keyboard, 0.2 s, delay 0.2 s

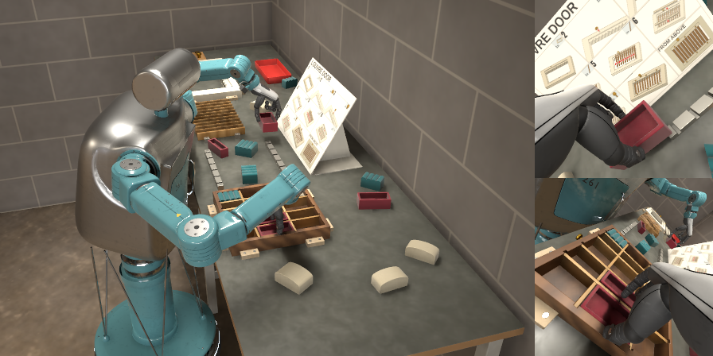R 8 918 1272, -1 100 0, -26 -1 97, 36, tips 15 11 124, 15 80 126, 6 45 63. L -12 882 1890, -3 100 -3, -97 -4 -22, 35, tips 15 -11 124, 15 -78 125, 6 -45 62. Base. Camera 978, -1 52 86, 100 2 0

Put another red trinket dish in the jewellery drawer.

R> d1 r25 s1 e1 z3 middle 0 1 3 L> d20 f1 s53 e9 x15
